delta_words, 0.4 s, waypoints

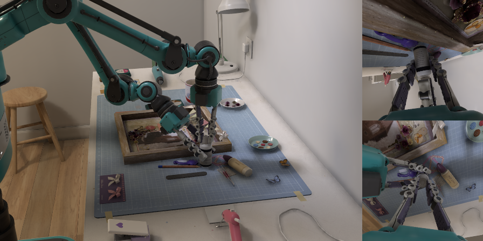R 61 624 1261, 0 100 0, 92 1 -40, 19. L 58 677 1263, 66 61 -43, 55 -1 84, 35. Camera 724, -1 41 91, 100 2 0

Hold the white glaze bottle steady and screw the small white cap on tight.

R down 3 cw 39 open 12 L right 0 tipaway 0 close 5
